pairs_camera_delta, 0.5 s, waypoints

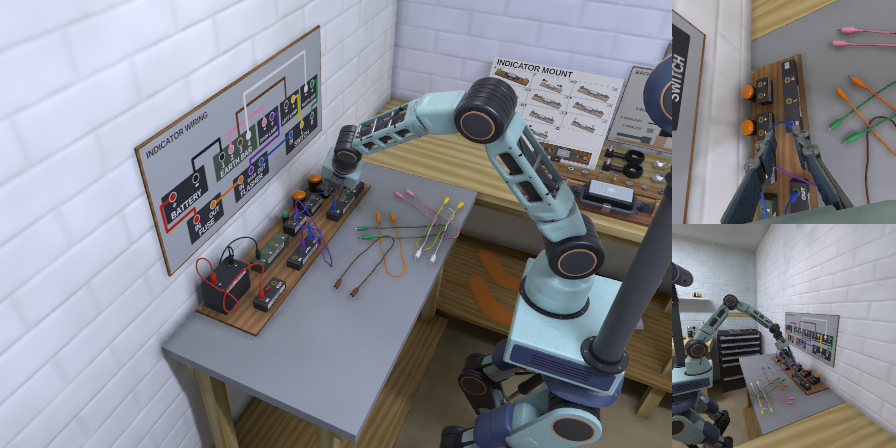R -3 -89 1499, -13 33 93, 92 39 -1, 28. Base. Camera 1009, 0 -77 -63

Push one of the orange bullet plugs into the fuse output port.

position x=+8 y=-42 z=-45 rotation rx=-2.9 ry=+7.0 rz=+29.9 | base forward=+0 left=+0 turn_left=+0.0
